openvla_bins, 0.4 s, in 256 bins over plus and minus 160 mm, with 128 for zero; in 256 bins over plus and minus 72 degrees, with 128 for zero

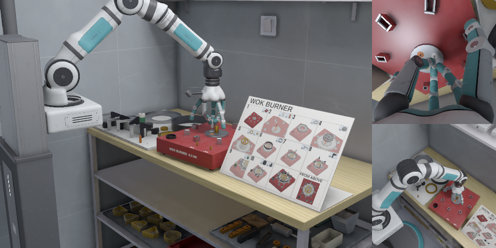R 108 -14 1863, 1 96 28, 73 -19 66, 6, tips 0 -10 146, 90 -29 145, 7 9 147, -7 9 146, -89 -29 145. Base. Camera 626, -1 -96 -28

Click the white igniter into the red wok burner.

128 135 131 128 128 128 0 128 128 128 128 128 128 128 128 128 128 128 128 128 128 128 128 128 128
